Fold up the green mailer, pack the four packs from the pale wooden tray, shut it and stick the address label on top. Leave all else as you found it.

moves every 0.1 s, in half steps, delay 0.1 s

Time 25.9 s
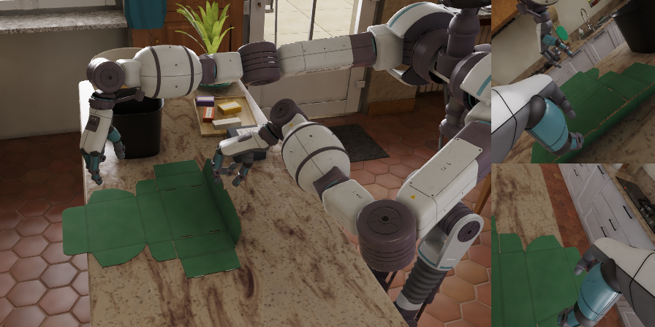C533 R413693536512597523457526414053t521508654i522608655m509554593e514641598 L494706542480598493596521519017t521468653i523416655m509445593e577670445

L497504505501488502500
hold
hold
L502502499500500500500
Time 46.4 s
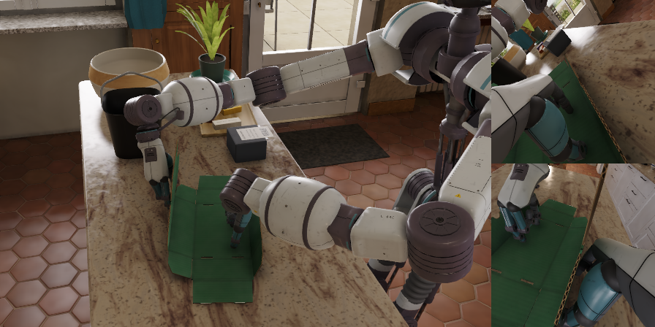C533 R454719545526595519499520402049t521509653i520604654m509554592e522673630 L499729513485599501505501400040t523483653i522400655m509445593e594654423

R558496500t500499500i501503501m500500496 Lt499492499i500509499m500500497
R560506501504492502500 Lt500486499i502516499m500501496
R553496499503490513500i501502500m500500505 Lt501484499i503517499
R552498497501492517500t500496500i501505500 Lt501485499i502515499m500500496
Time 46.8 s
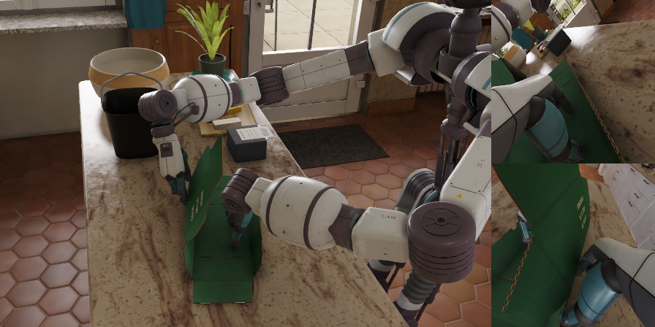C533 R465715544525595519501520402047t521512653i520604655m509554586e524677638 L500729513485599500506501400040t521483653i521400654m509446590e594654423

R554508498501494514500i502505500e520512548 Lt501488499i502514499m500500496
R553528499501496507500m500500502e519516541 Lt502493499i502511499m500500496
R548546500i503505500 Lt501496500i501508500m500500496
R534548498 Lt501499500i501506500m500500496
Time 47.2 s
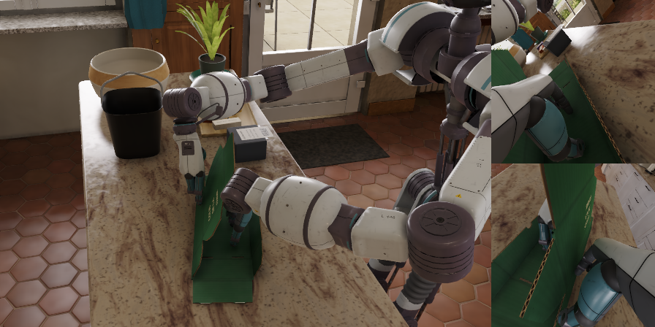C533 R475715545512597521501521402052t521508653i520606655m509554592e528679648 L499729513485599500505501400034t520478653i521401654m509446585e594654423

R516534498 Lt501501501i501504500m500499497
Ri504505500 Lt501502501i501503500m500499500
Ri504506500 Lt501503501m500500503
Ri504507500 Li500502501m500500505
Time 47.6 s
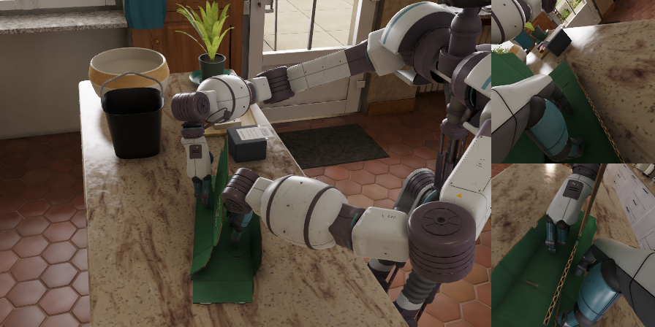C533 R479718545512598518500518402052t521508653i520606654m509554593e531682651 L500729513484599500506501400034t520477652i521401654m509445582e594654423

R492508496505494491500 Lm500501505
R473486495506496482500i505508500 Lt501504501m500500504
R458478492 Lm500500503
R451480490504498492500 Lm500500502
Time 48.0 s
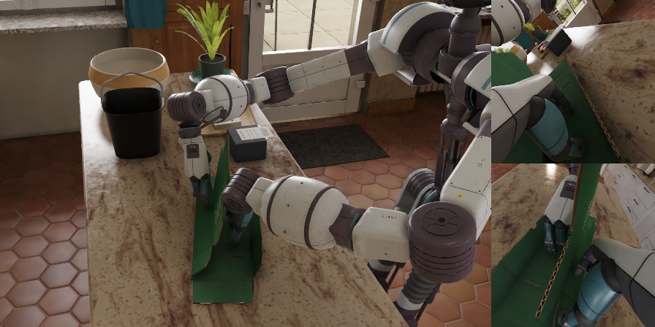C533 R477717545517597519501519402053t521508653i522609654m509554593e529681648 L500729513484599501506501400033t520477653i521402655m509446588e594655423

R454494493 Lm500500502
R458500495i501500500 Li501502500
R463506496i500499501
R469510496i500498501 Lm500500501
